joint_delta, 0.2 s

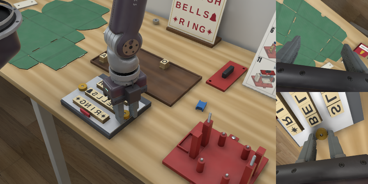R joints 45 48 45 100 -1 -13 86, 236 -363 836, 0 1 -100, 77 -64 0, 30. L joints 1 17 44 80 0 39 -1, 458 198 1052, 0 0 -100, 0 100 0, 94. Torso joints 844. Base. Camera -277 -563 1396, 71 23 -66, 30 -95 -1

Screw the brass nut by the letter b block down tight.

R496500500490505512242500 B500500500
